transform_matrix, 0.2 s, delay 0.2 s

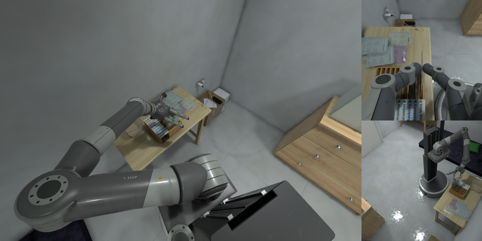R 503 -82 277, 19 -72 -67, -97 -24 -2, 0, tips 0 -12 177, 30 117 163, 0 11 180, -30 118 163. Base. Head -28 55. Camera 4 123 931, 51 -27 -82, -47 -88 0
matrix: 0.143 -0.971 0.192 0.503 -0.655 -0.238 -0.717 -0.082 0.742 -0.023 -0.670 0.277; gripper: 0.000; thumb: 0.000 -0.012 0.177; index: 0.030 0.117 0.163; middle: 0.000 0.011 0.180; ring: -0.030 0.118 0.163
base: 0.000 0.000 0.000
head: -0.488 0.959

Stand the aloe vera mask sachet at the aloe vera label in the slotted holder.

matrix: 0.144 -0.970 0.194 0.504 -0.657 -0.240 -0.715 -0.081 0.740 -0.025 -0.672 0.260; thumb: 0.000 -0.008 0.175; middle: 0.000 0.003 0.177; ring: -0.030 0.120 0.161
head: -0.486 0.960
